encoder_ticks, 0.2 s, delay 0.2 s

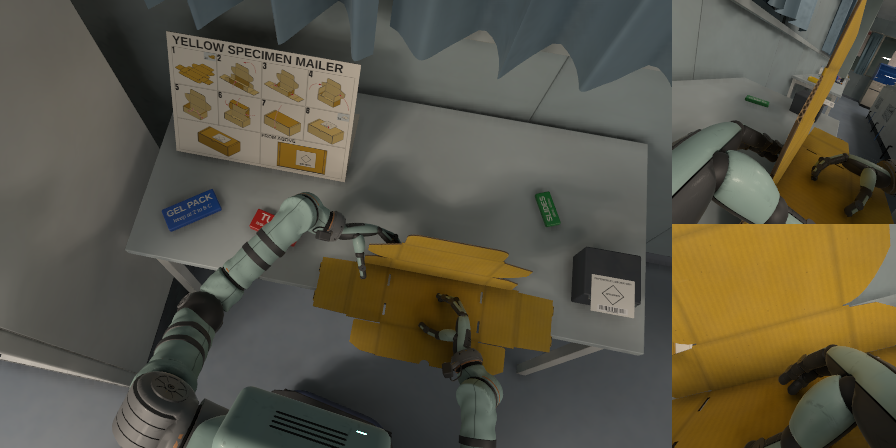R joints -1 19 -11 109 64 -35 36, 453 -125 816, 25 86 -45, 97 -22 12, 59, tips 14 3 104, 18 75 106, 3 74 105. L joints 40 21 -19 80 113 -81 32, 493 13 898, -53 -73 -44, -81 58 3, 81, tips 13 11 103, 18 -86 105, 4 -87 106. Torso joints 239. Base. Camera 130 -23 2070, 33 13 -94, 37 -93 0
2040,2260,1922,3291,2777,1649,2462,59,14,3,104,18,75,106,3,74,105,2498,2285,1834,2959,3339,1128,2417,81,13,11,103,18,-86,105,4,-87,106,239,0,0,2048

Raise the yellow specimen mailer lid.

2043,2260,1923,3286,2774,1641,2469,62,12,2,105,17,76,106,0,80,106,2486,2289,1827,2971,3192,1246,2534,81,13,10,103,18,-91,103,3,-89,105,239,0,0,2048
